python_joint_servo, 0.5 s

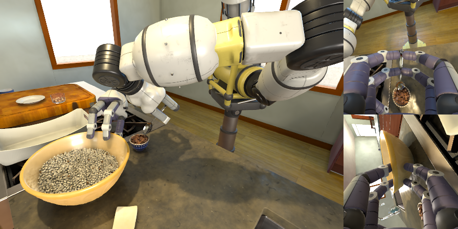R joints 79 -16 -70 51 -84 38 -29, 784 526 101, 14 92 -38, -8 -37 -93, 26, tips 29 -30 234, 29 22 234, -29 20 234, -29 -26 234. L joints -38 128 31 91 -12 95 138, 540 411 173, -46 -62 -63, -62 74 -28, 5, tips 29 16 210, 29 -14 211, -29 -12 211, -29 13 211. Torso joints 536. Camera 591 1095 466, -11 -90 -43, -99 11 3
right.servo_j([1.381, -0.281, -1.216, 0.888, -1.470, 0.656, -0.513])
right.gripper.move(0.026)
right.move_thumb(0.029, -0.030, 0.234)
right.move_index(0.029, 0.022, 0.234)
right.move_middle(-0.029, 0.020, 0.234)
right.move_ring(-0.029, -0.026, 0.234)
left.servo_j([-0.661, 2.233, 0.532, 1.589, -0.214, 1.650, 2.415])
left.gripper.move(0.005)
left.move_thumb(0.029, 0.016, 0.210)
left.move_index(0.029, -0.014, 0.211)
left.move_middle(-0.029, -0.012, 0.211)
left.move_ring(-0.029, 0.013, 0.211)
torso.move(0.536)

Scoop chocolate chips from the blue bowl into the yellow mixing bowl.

right.servo_j([1.371, -0.276, -1.212, 0.895, -1.469, 0.645, -0.524])
right.gripper.move(0.012)
right.move_thumb(0.029, -0.026, 0.233)
right.move_index(0.029, 0.016, 0.232)
right.move_middle(-0.029, 0.016, 0.233)
right.move_ring(-0.029, -0.019, 0.232)
left.servo_j([-0.748, 2.255, 0.537, 1.509, -0.186, 1.703, 2.352])
left.gripper.move(0.000)
left.move_thumb(0.030, 0.005, 0.202)
left.move_index(0.029, 0.003, 0.201)
left.move_middle(-0.029, 0.004, 0.201)
left.move_ring(-0.029, -0.003, 0.201)
